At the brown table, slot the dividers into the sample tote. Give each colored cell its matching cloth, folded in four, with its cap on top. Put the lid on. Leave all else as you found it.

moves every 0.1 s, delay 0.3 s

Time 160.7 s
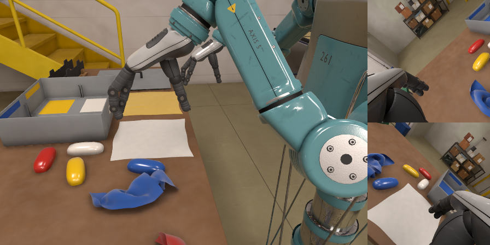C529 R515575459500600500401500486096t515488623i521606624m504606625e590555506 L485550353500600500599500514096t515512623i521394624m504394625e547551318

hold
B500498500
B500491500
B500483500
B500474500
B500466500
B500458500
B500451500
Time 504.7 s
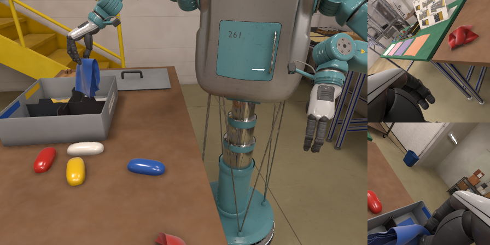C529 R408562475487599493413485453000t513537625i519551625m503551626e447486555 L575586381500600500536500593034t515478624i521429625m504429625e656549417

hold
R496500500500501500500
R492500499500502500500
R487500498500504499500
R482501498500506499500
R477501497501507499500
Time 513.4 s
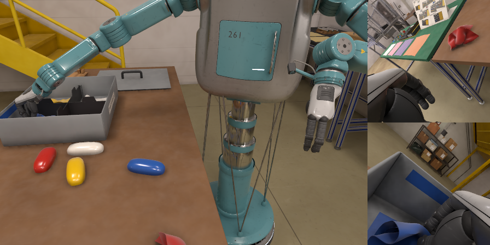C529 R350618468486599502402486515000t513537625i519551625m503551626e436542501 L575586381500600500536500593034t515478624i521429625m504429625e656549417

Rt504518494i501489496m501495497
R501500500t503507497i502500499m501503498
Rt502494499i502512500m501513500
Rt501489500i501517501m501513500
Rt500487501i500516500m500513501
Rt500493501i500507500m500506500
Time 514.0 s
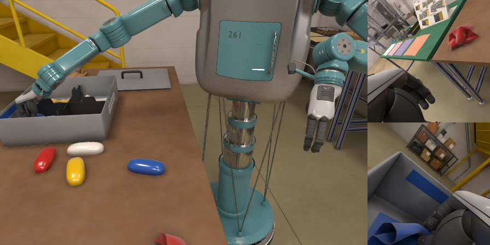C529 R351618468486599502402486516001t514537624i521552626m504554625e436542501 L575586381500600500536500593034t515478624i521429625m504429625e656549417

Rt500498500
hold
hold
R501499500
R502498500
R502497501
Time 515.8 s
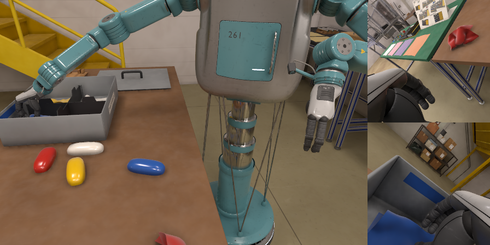C529 R352615468486599502402486515026t515526624i521568626m504568625e434539506 L575586381500600500536500593034t515478624i521429625m504429625e656549417

R501471501500495497500
R502471502500494497500
R504472503500493497500
R506475506500492497500
R508478508500491497500
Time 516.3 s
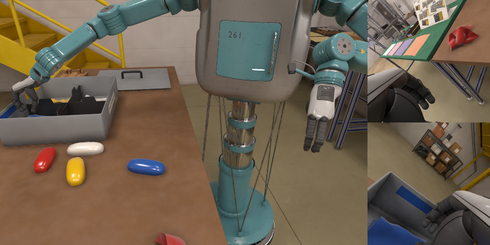C529 R352604468489599501401489508026t515526624i521568626m504568625e431532514 L575586381500600500536500593034t515478624i521429625m504429625e656549417

R510481511500491498500
R511483512500490498500
R511484513500489497500
R511483513500490497500
R511483513500490497500
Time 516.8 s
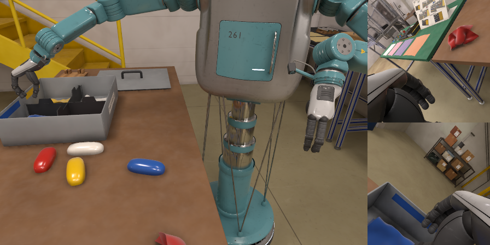C529 R356591472493600500400493493026t515526624i521568626m504568625e430520525 L575586381500600500536500593034t515478624i521429625m504429625e656549417

R511484512500490497500
R510486511500491497500
R508488509500492498500
R506491507501494498500
R504493505501496499500
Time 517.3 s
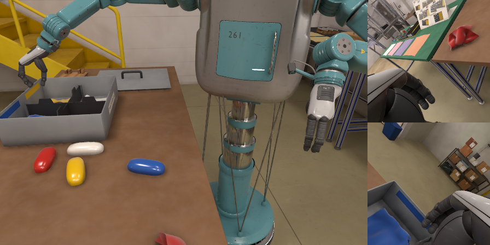C529 R362583478497600500403497475026t515526624i521568626m504568625e432507535 L576586381500600500536500593034t515478624i521429625m504429625e656549417

R502496502500498499500
hold
hold
hold
R503501496t500495500i500505500m500505500
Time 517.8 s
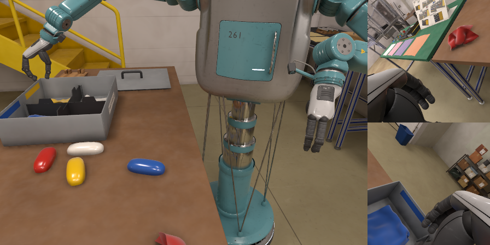C529 R365578482500600500406500466026t515526624i521568626m504568625e434501539 L576586381500600500536500593034t515478624i521429625m504429625e656549417

R506502492t500489500i500511500m500511500
R510502486t500484500i500515500m500515500
R513503482t500482500i500517500m500517500
R516504477t500485500i500514500m500514500
R519504473
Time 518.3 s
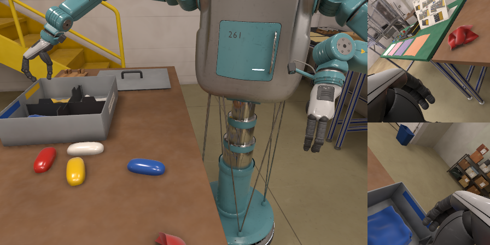C529 R367579479500600500406500466041t515520624i521575626m504575625e434501539 L575586381500600500536500593034t515478624i521429625m504429625e656549417

R523505468
R525506464500499500500
R527506462
R527506461
R527506462
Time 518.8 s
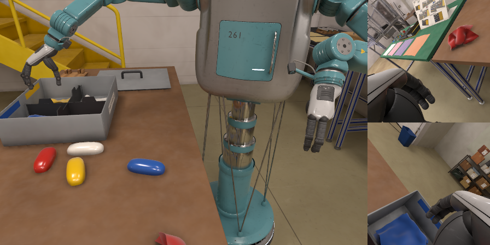C529 R377581465500600500406500466074t515502624i521591626m504591626e432506535 L575586381500600500536500593034t515478624i521429625m504429625e656549417

R527506462
R527506462
R527506461e499521470
R527507462e501521469
R526506462
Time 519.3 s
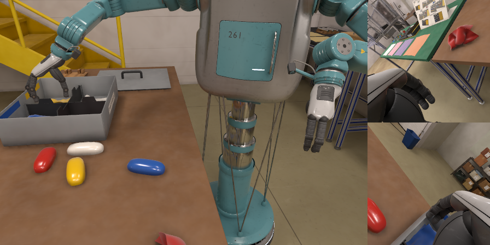C529 R390584445500600500406500465075t515502624i521592626m504592626e430519526 L575586381500600500536500593034t515478624i521429625m504429625e656549417

R526509463500499500500
R525512463
R523517464
R522520464
R521523465
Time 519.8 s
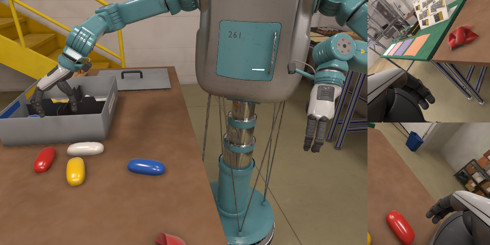C529 R404588425500600500407500464075t515502624i521592626m504592626e431531509 L575586381500600500536500593034t515478624i521429625m504429625e656549417

R519524466
R516524473
R511524481
R506523490
R503522496
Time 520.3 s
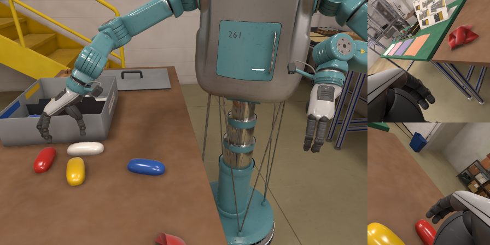C529 R415599407500600500407500464075t515502624i521592626m504592626e438541491 L575586381500600500536500593034t515478624i521429625m504429625e656549417

R501518499
R500513500e502502498
R500507500
hold
hold
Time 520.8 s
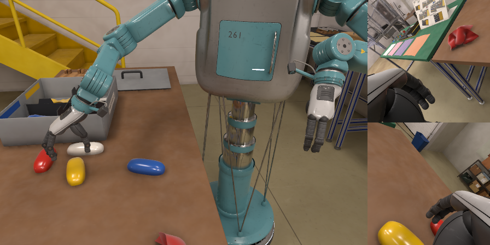C529 R417610403500600500407500464075t515502624i521592626m504592626e443547484 L575586381500600500536500593034t515478624i521429625m504429625e656549417

hold
R500504500
R501509500500499500500
R501515499
R500519500
R501521500
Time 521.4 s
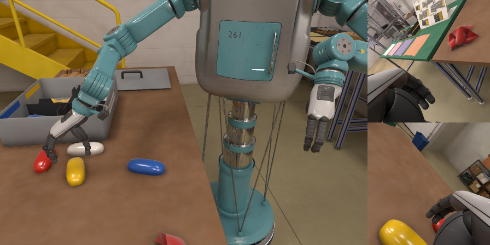C529 R417612403500600500407500464075t515502624i521592626m504592626e443547484 L575586381500600500536500593034t515478624i521429625m504429625e656549417

R501520500
R501516500
R501512500
R500507500
hold
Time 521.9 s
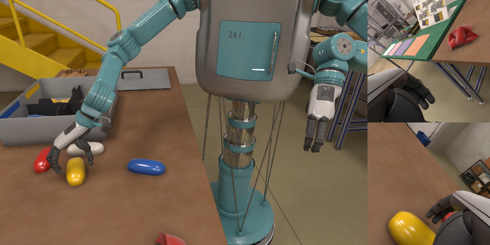C529 R417622403500600500407500463075t515502624i521592626m504592626e446551482 L575586381500600500536500593034t515478624i521429625m504429625e656549417

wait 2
Rt500505500i500497500m500495500
hold
Rt500505500m500495500
Rt500505500i500497500m500495500
Rt500505500m500495500
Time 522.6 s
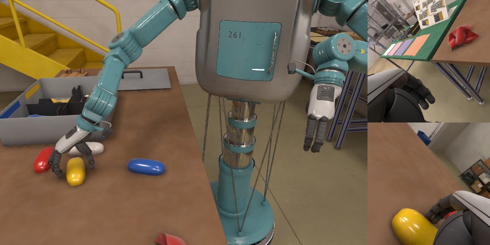C529 R418624403500600500407500463073t515503624i521591626m504591626e448552481 L575586381500600500536500593034t515478624i521429625m504429625e656549417

Rt500504500i500497500m500495500
Rt500504500i500497500m500495500
Rt500504500i500497500m500495500
Rt500504500i500497500m500494500
Rt500504500i500496500m500494500
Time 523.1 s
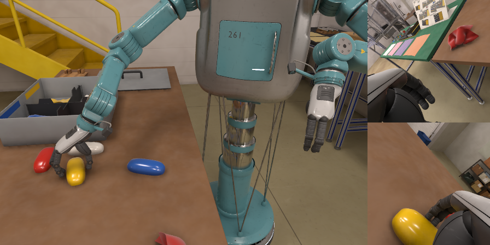C529 R417624403500600500407500463059t515510624i521586626m504582626e448552481 L575586381500600500536500593034t515478624i521429625m504429625e656549417

Rt500504500m500494500
Rt500499500i500496500m500500499
Ri500495500
Ri500494500
Ri500494500
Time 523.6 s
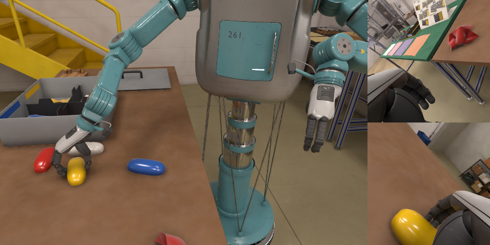C529 R417624403500600500407500463049t515514624i521581626m504575626e448552481 L575586381500600500536500593034t515478624i521429625m504429625e656549417

Ri500494500
Rt500504500i500497499
Rt501511499i500495499m500498500
Rt501517498i500492498m500496499
Rt501517497i499490498m500495499
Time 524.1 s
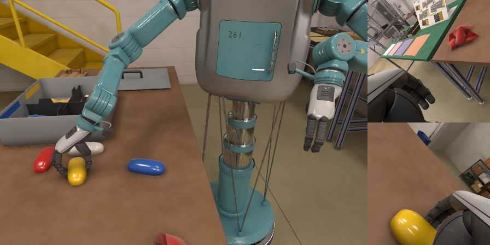C529 R417624403500600500407500463048t515513624i521574626m504576625e448552481 L575586381500600500536500593034t515478624i521429625m504429625e656549417

Rt501517497i499488497m500494499
hold
R500498500
R500496500i500488498
R500492500
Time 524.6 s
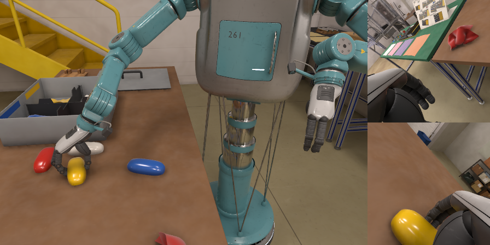C529 R417624403500600500407500463044t515516624i521574625m504575625e448552481 L575586381500600500536500593034t515478624i521429625m504429625e656549417

R500489500
R500486500
R500483500
R500480500
R500479500
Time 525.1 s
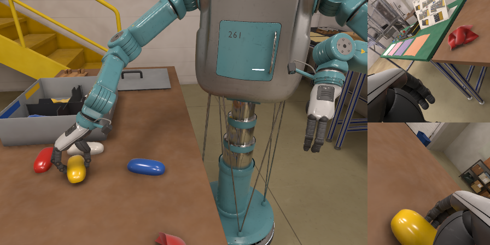C529 R418621403500600500407500463044t515516624i521574625m504574625e447551482 L575586381500600500536500593034t515478624i521429625m504429625e656549417

R500486500
R500494500
hold
hold
hold
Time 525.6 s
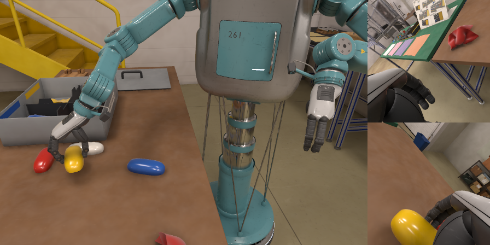C529 R418612403500600500407500463044t515516624i521574625m504574625e444548484 L575586381500600500536500593034t515478624i521429625m504429625e656549417

R499497502e497495501
R498493504
R496488506500501500500
R496485508
R494480510500502500500
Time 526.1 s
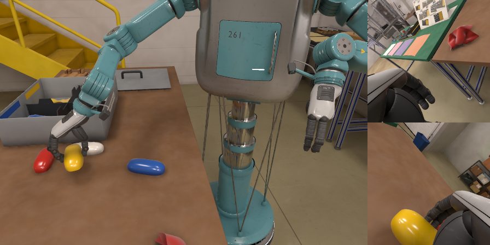C529 R417611403500600500407500463044t515516624i521574625m504574625e443547484 L575586381500600500536500593034t515478624i521429625m504429625e656548417

R493477512500502500500
R492473514500502500500
R491470517500502500500
R488470522501503500500
R485474528501503499500
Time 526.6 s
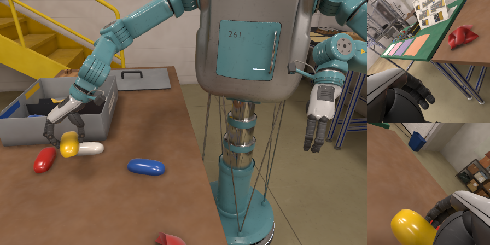C529 R414602408500600500406500466044t515516624i521574625m504574625e439543489 L575586381500600500536500593034t515478624i521429625m504429625e656548417

R481484534500503499500
R478493539500503500500
R478498541500503500500
R478498541500503500500
R477498542500503500500
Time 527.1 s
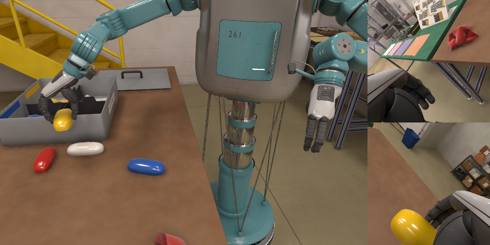C529 R407590423500600500404500471044t515516624i521574625m504574625e433536502 L575586381500600500536500593034t515478624i521429625m504429625e656548417

R477498542501503500500
R477499542501503499500
R477499541500503499500
R477498541500502500500
R478498542500502500500
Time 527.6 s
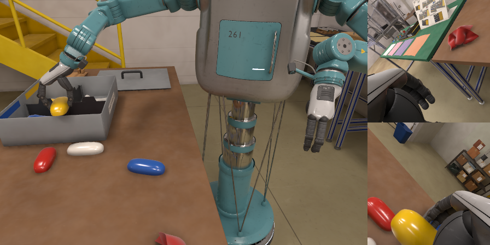C529 R395589444500600500403500476044t515516624i521574625m504574625e430525520 L575586381500600500536500593034t515478624i521429625m504429625e656548417

R477498542500503500500
R477499542500503500500t502517498
R477499542500503500500e506478516
R477498542500503500500
R477498541500503500500
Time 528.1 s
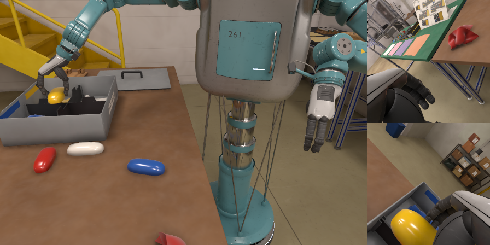C529 R384588466500600500402500480044t515516624i521574625m504574625e431510533 L576586381500600500536500593034t515478624i521429625m504429625e656548417

R477499542501503500500
R477500541
R476502541500502501500
R475504540500502501500
R475505539500502501500
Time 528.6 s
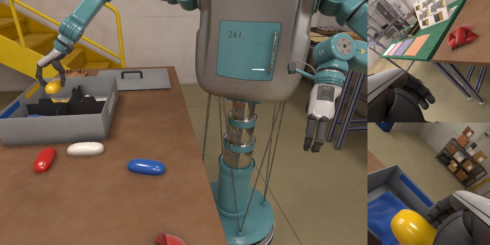C529 R372588488500600500401500485044t515515625i521574625m504574625e434500539 L575586381500600500536500593034t515478624i521429625m504429625e656548417

R474506539
R475507539500501501500
R476510537500502501500
R478513533
R485520522
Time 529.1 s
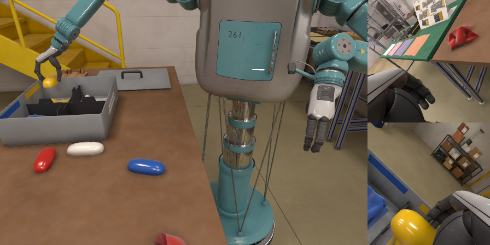C529 R359590509499600500401499488043t515516625i521574625m504574625e435498540 L575586381500600500536500593034t515478624i521429625m504429625e656548417

R492526511
R497530504
R498529501
R499525501
R500520501
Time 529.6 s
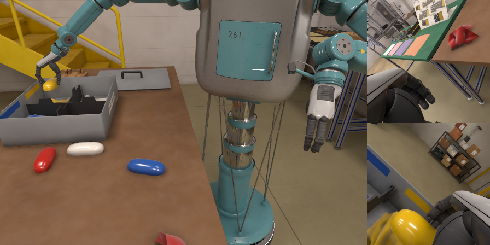C529 R351600521499600499401499489043t515516625i521574625m504574625e433508537 L575586381500600500536500593034t515478624i521429625m504429625e656548417

R500515501
R500511500
R500506500
hold
hold
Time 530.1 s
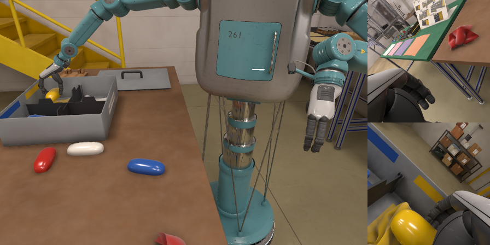C529 R351611522499600500401499489043t515516625i521574625m504574625e432518533 L575586381500600500536500593034t515478624i521429625m504429625e656548417

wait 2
R500501500
R500503500
R500505500
R500506500
R500506501
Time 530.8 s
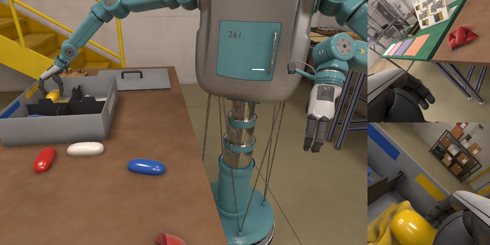C529 R351612522499600500401499489043t515516625i521574625m504574625e432520532 L575586381500600500536500593034t515478624i521429625m504429625e656548417

R500505501
R500505500
R500506500
R500506501
R500506500500501501500
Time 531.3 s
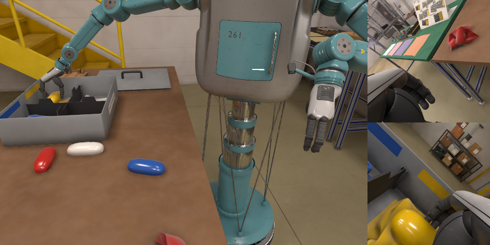C529 R351615522499600500401499489043t515516625i521574625m504574625e432523531 L575586381500600500536500593034t515478624i521429625m504429625e656548417

R500506500
R500506500
R500506501
R500506500
R500505500
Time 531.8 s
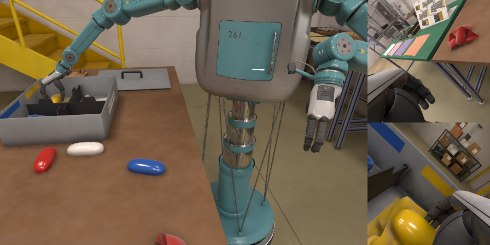C529 R351619522498600500401498490043t515516625i521574625m504574625e432526530 L575586381500600500536500593034t515478624i521429625m504429625e656548417

R500504500t501518497i499487498m500494499
R500504500
hold
hold
hold
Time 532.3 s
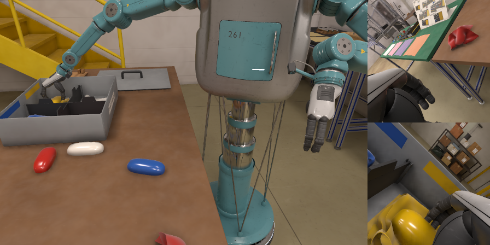C529 R351621522498600500401498490043t515516625i521574626m504574625e433530530 L575586381500600500536500593034t515478624i521429625m504429625e656548417

hold
Rt501516498i500489498m501496499
Rt500506499i500498499m500502499
Rt500495500i500509500m500510500
Rt500492500i500512500m500512500
Rt500490500i500512499m500510500
Rt500494500i500506499m500504500
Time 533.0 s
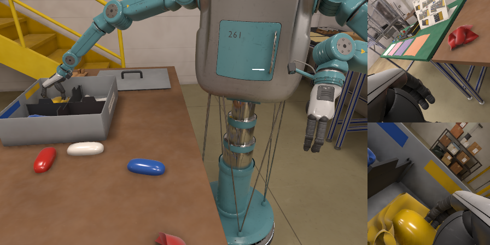C529 R351622522498600500401498490044t515515625i521574626m504575625e433531529 L575586381500600500536500593034t515478624i521429625m504429625e656548417

Rt500498500i500501500
hold
hold
hold
hold
hold
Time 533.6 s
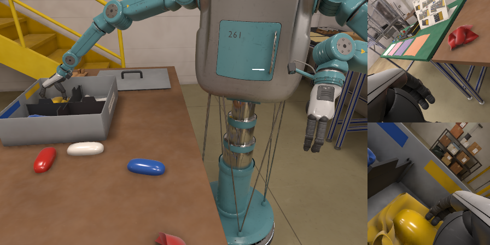C529 R351622522498600500401498490064t515507625i521586626m504586625e433531529 L575586381500600500536500593034t515478624i521429625m504429625e656548417

R499496500
R499492500
R500487500
R501484500500499500500
R501479500
R502475500500499499500
R503473501500498499500
R506474502500496499500
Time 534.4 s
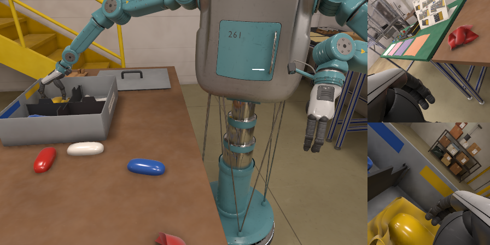C529 R351617522498600500401498490065t515507625i521586626m504586625e432525531 L575586381500600500536500593034t515478624i521429625m504429625e656548417

R508475502500495499500
R509475503500494499500
R510475503500494499500
R511476504500494499500
R510479503500494499500
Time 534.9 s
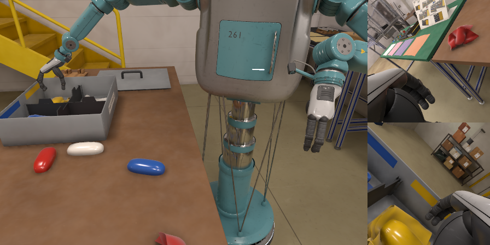C529 R353604523499600500401499485065t515507625i521586626m504586625e432510537 L575586381500600500536500593034t515478624i521429625m504429625e656548417

R508483503500495499500
R505487502500497499500
R504491501500498499500
R502495500
hold
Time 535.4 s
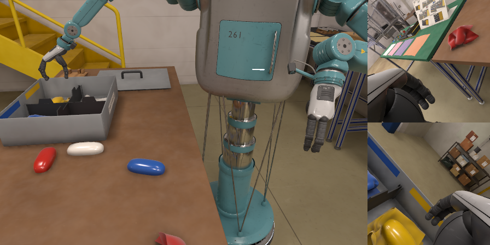C529 R358592525499600500403500474065t515507625i521586626m504586625e436500544 L576586381500600500536500593034t515478624i521429625m504429625e656548417

hold
R501501498500500499500t500497500i500503500m500503500
R503501495501501497500t500491500i500509500m500509500
R505502491501502495500t500486500i500514500m500514500
R506503489501503493500t500484498i500512499m500516500
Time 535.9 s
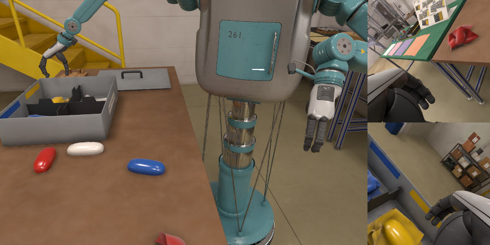C529 R359590525500600500404500473065t515507625i521586626m504587625e437498545 L575586381500600500536500593034t515478624i521429625m504429625e656548417

R508504486501503491500i500509499
R510504484502504490500i500506499
R510504483503505489500
R510504482503505489500
R510505482502504489500
